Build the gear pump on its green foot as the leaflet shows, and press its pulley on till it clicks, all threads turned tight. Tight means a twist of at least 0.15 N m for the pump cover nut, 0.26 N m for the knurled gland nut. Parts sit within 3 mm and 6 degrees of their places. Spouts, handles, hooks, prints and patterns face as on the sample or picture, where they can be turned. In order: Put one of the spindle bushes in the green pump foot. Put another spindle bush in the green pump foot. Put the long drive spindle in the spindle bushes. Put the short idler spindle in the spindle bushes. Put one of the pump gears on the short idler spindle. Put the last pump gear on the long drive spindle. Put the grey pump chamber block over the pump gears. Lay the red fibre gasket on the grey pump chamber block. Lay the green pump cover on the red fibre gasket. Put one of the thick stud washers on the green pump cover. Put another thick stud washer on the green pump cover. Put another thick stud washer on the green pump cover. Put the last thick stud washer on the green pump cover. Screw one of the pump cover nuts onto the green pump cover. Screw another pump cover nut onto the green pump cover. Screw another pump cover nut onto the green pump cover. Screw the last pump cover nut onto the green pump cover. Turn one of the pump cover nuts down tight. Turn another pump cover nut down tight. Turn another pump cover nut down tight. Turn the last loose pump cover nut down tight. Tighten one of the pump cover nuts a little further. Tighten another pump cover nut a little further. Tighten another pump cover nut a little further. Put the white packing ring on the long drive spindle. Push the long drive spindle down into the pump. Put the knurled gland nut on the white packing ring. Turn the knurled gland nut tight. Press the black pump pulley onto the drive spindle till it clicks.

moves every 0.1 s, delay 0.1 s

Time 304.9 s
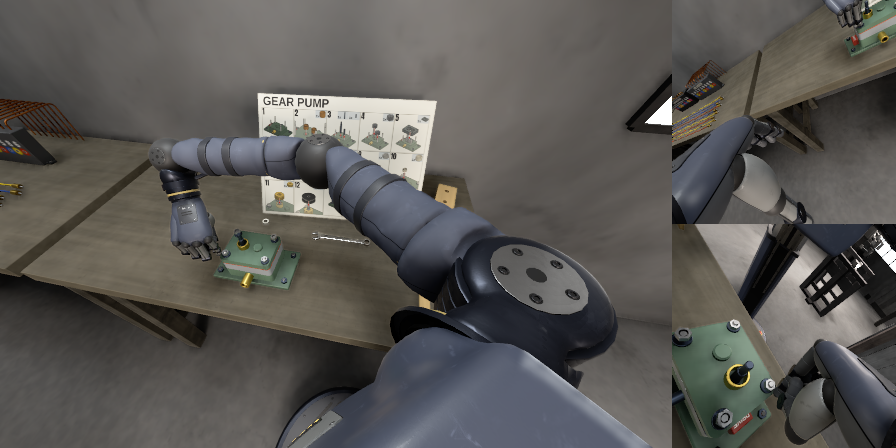C548 R429614331499600499532500405000t521544580i517548625m506543574r490540566l478538559e494559340 L366581228500600500520500402096t515512623i521394624m504394625r487393622l472396602e399549132 E458548

R522502497e519500511
R512500485i499504501 L506496502e499501501
R490499483i499506502
R474500489i498509504
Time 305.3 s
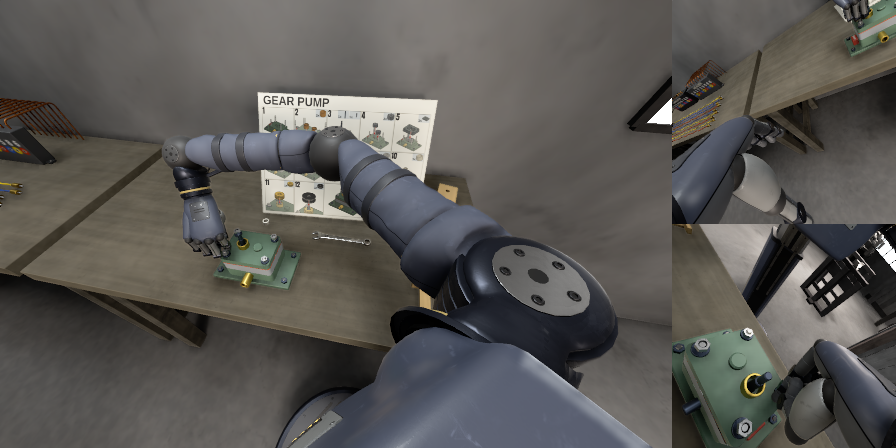C548 R433613329500600500532500405000t521544580i519538620m506543574r490540566l478538559e495557341 L365580228500600500520500402096t515512623i521394624m504394625r487393622l472396602e397548132 E458548

R479500500i498512506 L494504496
R500502510i497514506 L495503496
R521500513
R529499506i500501500
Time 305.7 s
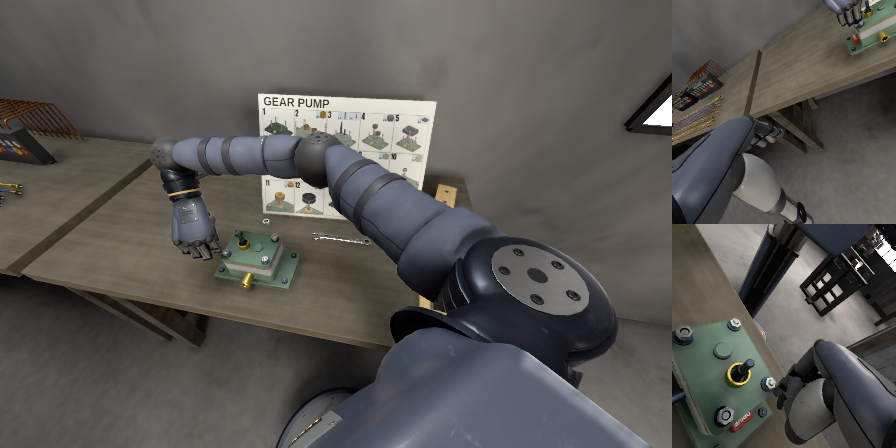C548 R430613332500600500532500405000t521544580i517547624m506543574r490540566l478538559e497558341 L366581228501600500520500402096t515512623i521394624m504394625r487393622l472396602e401548133 E458548

R522500495 L505497502
R508498483i499508503 L506496501
R493496479i499508503
R485498483
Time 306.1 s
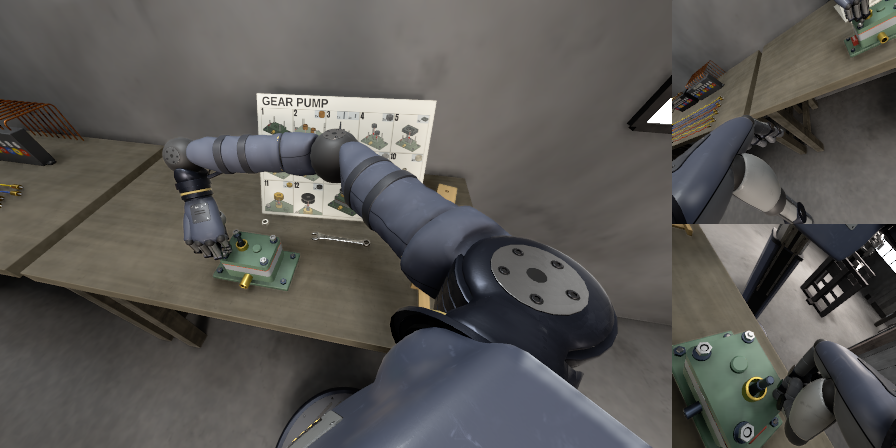C548 R432613327499600500532500405000t521544580i518548625m506543574r490540566l478538559e496559342 L365580228499600500521500402096t515512623i521394624m504394625r487393622l472396602e397548132 E458548

R481498493 L496503498
R484496501i500499500
R493496503i500498499 L503498500
R499498501i500498499
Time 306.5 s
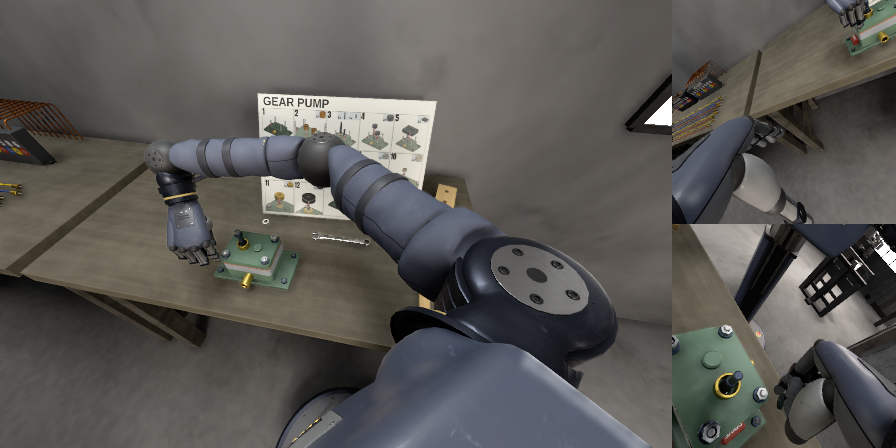C548 R428612326500600500532500405000t521544580i517549625m506543574r490540566l478538559e492558339 L366581228500600500520500402096t515512623i521394624m504394625r487393622l472396602e400548132 E458548

R500499500 L500500500
Ri500498500
hold
Ri500499500
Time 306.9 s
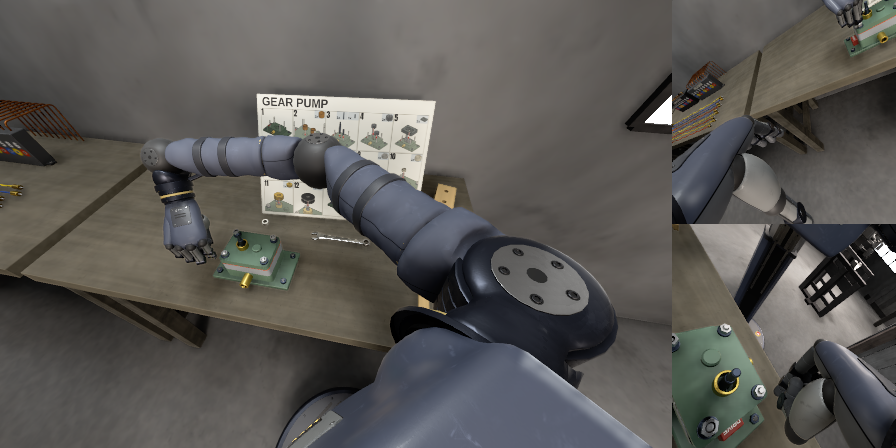C548 R427612326500600500532500405000t521544580i517547624m506543574r490540566l478538559e492558339 L366581228500600500520500402096t515512623i521394624m504394625r487393622l472396602e399548132 E458548

R501500500500502500500i500501500
R500499501500505500500
R500498503500509500500e507496505
R500496505500512500500
